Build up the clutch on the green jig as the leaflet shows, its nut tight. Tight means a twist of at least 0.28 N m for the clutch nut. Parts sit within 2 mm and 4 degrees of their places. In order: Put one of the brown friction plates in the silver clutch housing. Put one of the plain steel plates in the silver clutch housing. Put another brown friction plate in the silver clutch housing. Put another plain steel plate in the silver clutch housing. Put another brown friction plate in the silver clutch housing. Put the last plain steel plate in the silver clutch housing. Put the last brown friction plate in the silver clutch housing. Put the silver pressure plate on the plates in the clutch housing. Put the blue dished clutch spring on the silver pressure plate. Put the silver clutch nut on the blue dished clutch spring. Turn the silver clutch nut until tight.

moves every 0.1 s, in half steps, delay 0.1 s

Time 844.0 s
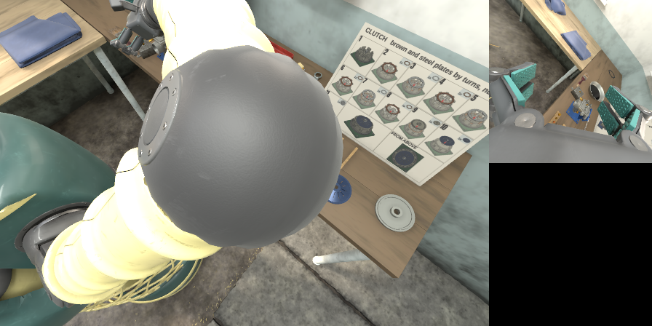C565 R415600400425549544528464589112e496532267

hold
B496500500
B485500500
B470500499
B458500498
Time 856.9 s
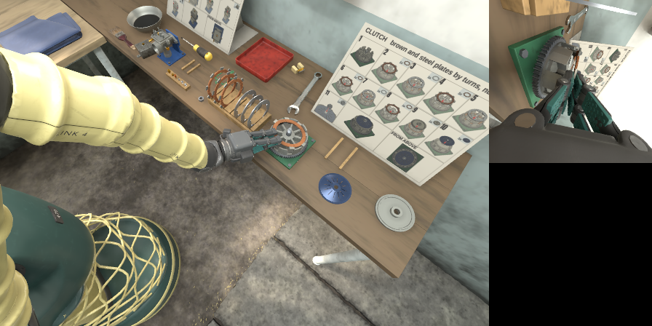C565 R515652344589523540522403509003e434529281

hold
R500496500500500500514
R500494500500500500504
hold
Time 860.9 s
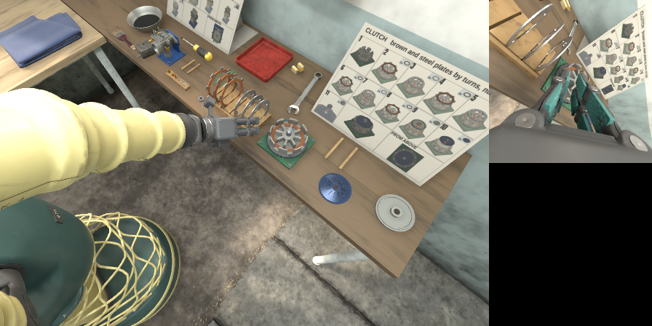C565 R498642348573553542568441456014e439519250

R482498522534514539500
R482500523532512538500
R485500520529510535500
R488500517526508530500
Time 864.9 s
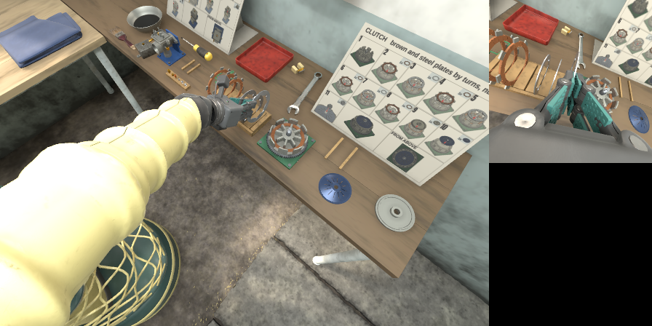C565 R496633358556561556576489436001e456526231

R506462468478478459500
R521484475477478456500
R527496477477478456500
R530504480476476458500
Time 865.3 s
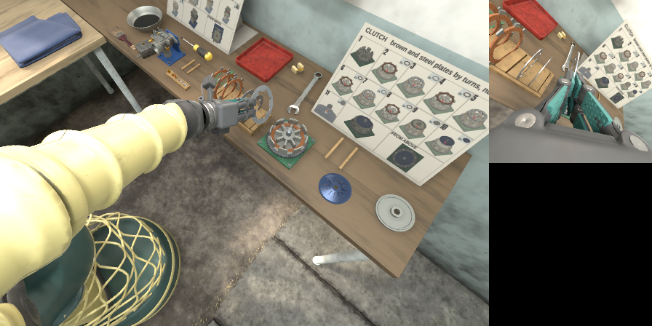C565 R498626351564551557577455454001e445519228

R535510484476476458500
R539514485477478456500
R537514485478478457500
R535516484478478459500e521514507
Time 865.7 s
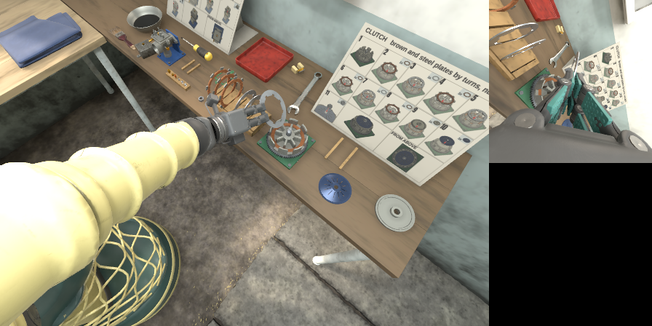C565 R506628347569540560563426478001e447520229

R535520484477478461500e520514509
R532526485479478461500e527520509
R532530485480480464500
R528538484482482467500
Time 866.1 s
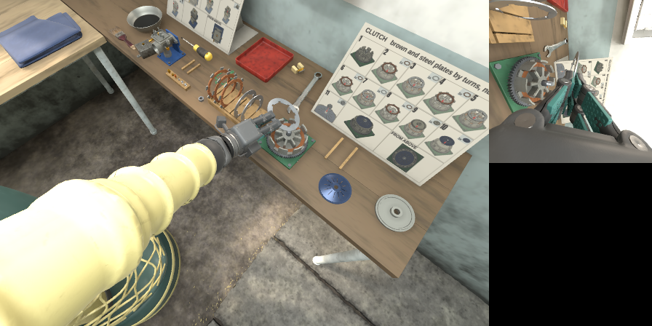C565 R513633344569530566540408500001e452524230

R524544485485484470500
R520544485487486475500
R517538487491490482500
R509524492495494490500
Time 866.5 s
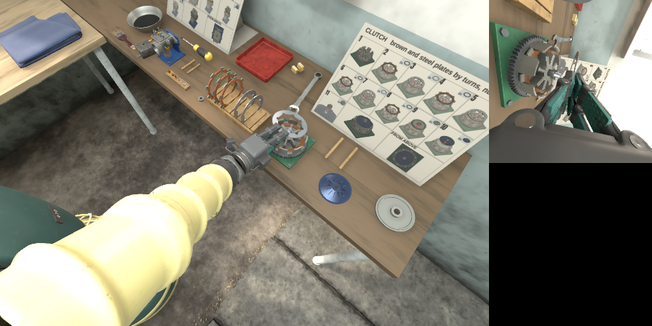C565 R519642341566524571519403515001e460530232

R503512497497498495500
hold
hold
hold
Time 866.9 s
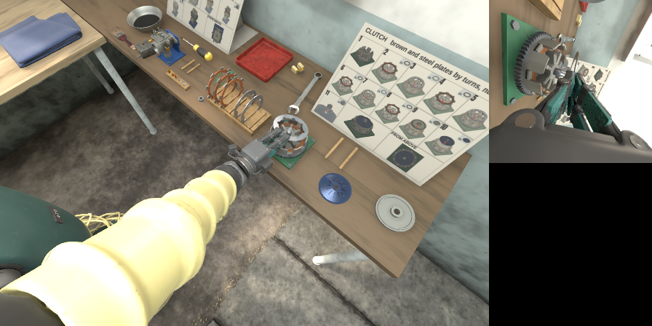C565 R519645340566523572516403517001e463533233

hold
hold
hold
hold
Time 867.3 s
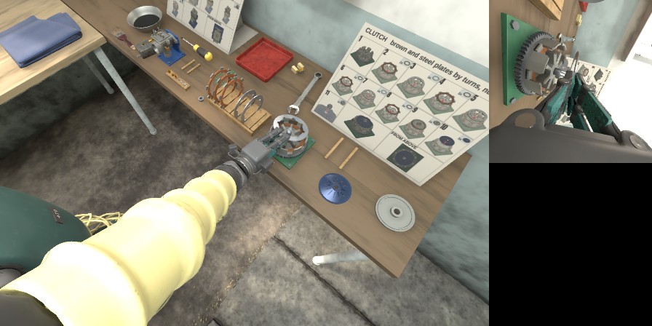C565 R519645340566523572516403517001e462532233

hold
hold
R498508499
R498516499501500498500
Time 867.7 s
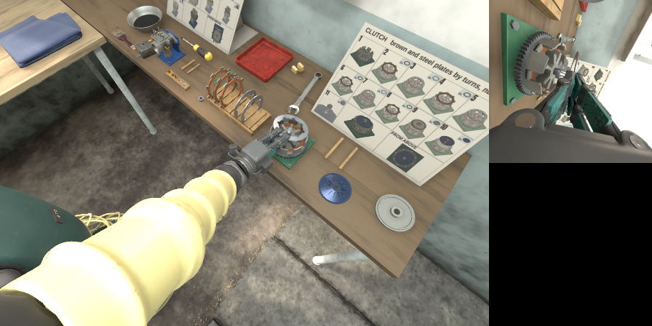C565 R519645340566523572516403516001e462532233

R500524500
R500526500e513514517
R498526499
R498520499
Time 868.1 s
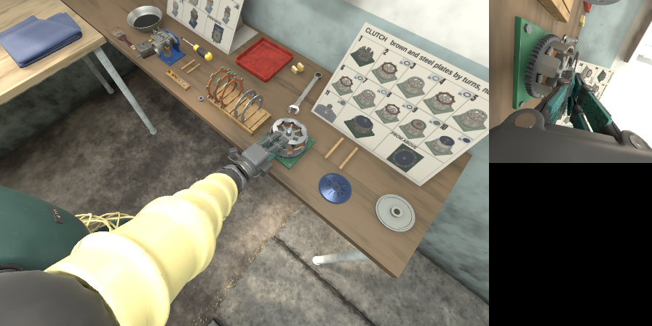C565 R519650340566522572515403516001e465535236

R500512500
R500506500
hold
hold
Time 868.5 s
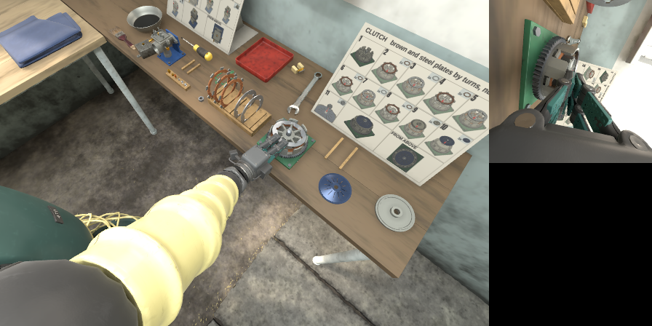C565 R519653340566522572515402516001e467537237

hold
hold
hold
R497498501
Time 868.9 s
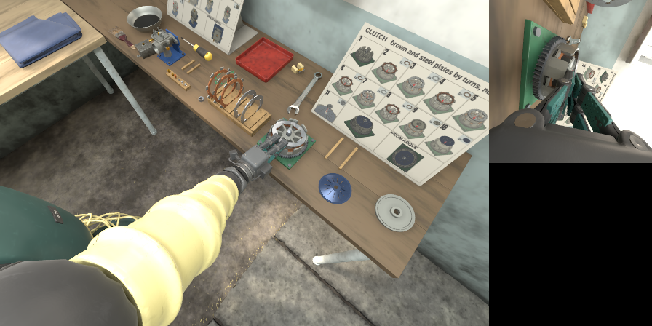C565 R519653340566522572515402516001e467537237

hold
hold
hold
R500496500500500500514
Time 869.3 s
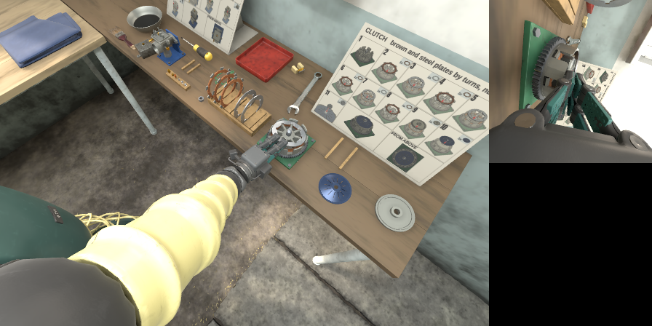C565 R519653340566522572515403516001e467537237

R500492500500500500504
hold
R498500499
R497500497
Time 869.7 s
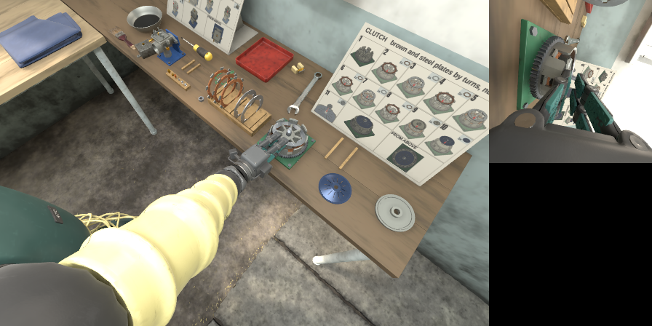C565 R519652340566522572515403516010e466537237

R494496494
R489494490
R484490484
R481480481
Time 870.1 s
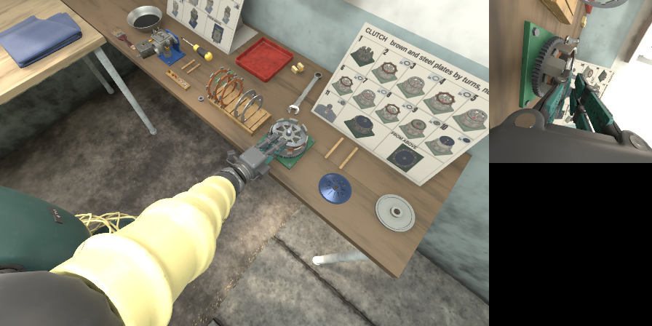C565 R517651338566522572515403516010e466536236

R476468484501502503504
R464464501508508515500
R453462522513518530500
R448468537518524540500e454464517
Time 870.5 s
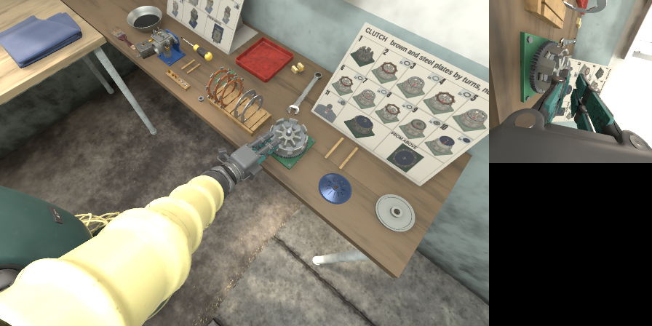C565 R511644336567525570524404512014e461531231

R443474544520524542500e456468523
R445480545520526542500
R447484546520526542500
R448490550522524543500
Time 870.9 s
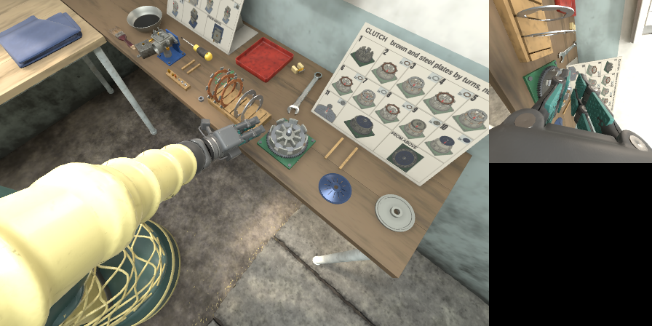C565 R499639346570537561553416490014e452524235

R451494551522524543500
R453496552519524544500
R451496553519524544500
R451496553522524543500e491498528
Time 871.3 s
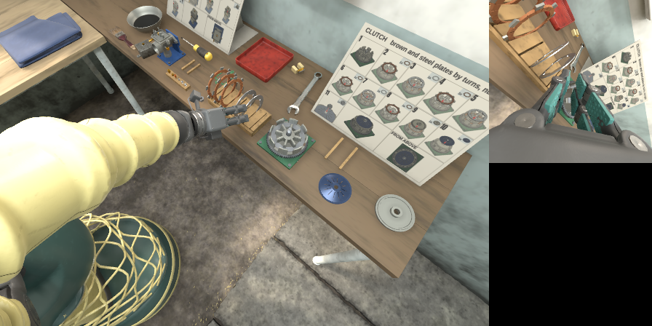C565 R488638357566551555573440467014e448522241

R453500552522526543500e496502526
R453500552520524542500
R453498552520524542500
R459498548519522538500
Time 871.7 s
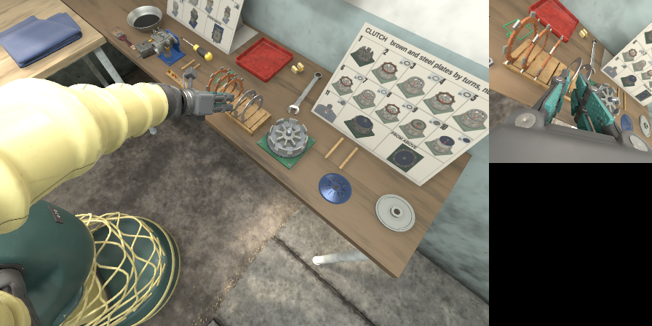C565 R478638368558563552579472445014e447523247

R465498541516518533500
R473498531513512525500
R480498521509508518500
R490500511505506510500
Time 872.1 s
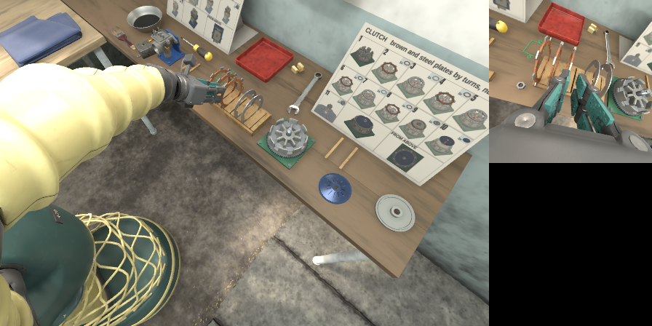C565 R471637376550569552574497433014e450526250

R496500507
R497500501
hold
hold
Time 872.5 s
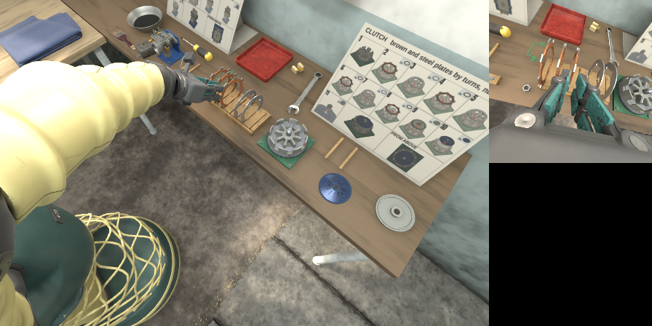C565 R470638378549570552573500432014e451526251

hold
hold
hold
hold
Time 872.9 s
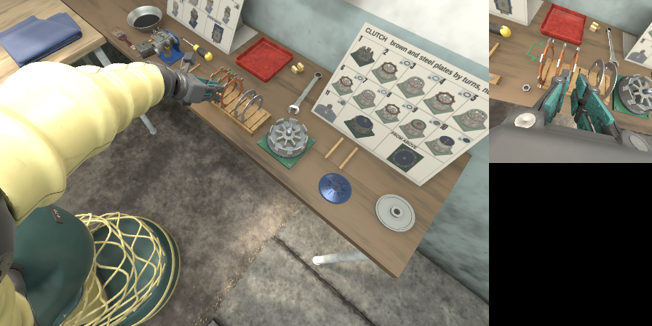C565 R470638377549570552573500432014e451526251

R503504503
R506510506499500502500
R513518513
R517522518
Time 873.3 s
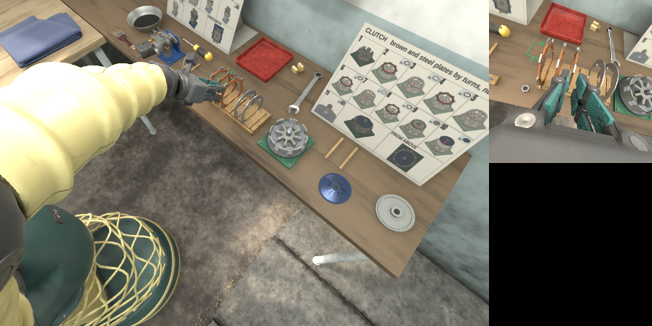C565 R471639378548571552573500432014e451527251

R515522518
R513518513
R506510506
R503504505
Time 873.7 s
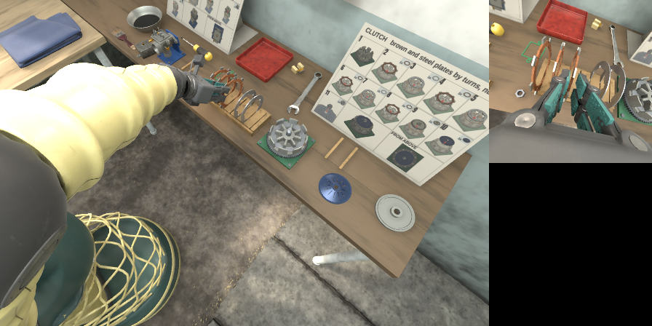C565 R474644382548571552573500432014e454530256

hold
hold
R500500500500500500486
hold
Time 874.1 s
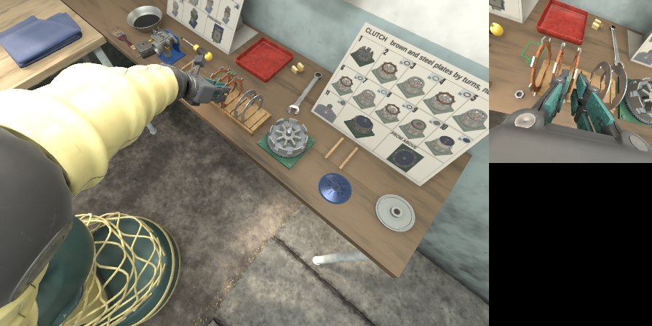C565 R474644382548571552573500432013e454531256

hold
hold
hold
hold
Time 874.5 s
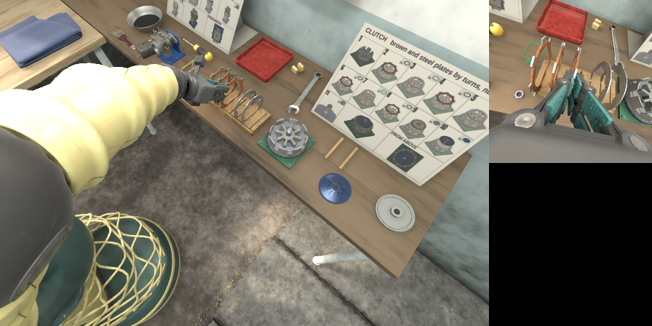C565 R474644382548571552573500432003e454531256

R500492500
R500482500
R498460499e482480485
R494442498499498497500e472470478
